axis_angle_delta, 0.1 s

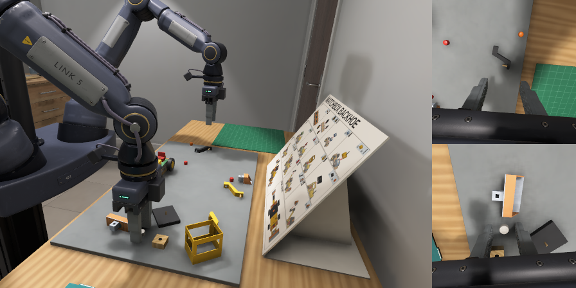R 475 -235 24, 0 0 -100, -4 100 0, 35. L 498 251 131, 0 0 -100, 0 100 0, 51. Base. Camera 686 -622 369, -17 92 -35, 98 21 7

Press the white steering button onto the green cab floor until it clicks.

right position: -0.1 0.0 -0.1
left position: 0.0 0.0 0.0
base: 0.0 0.0 0.0
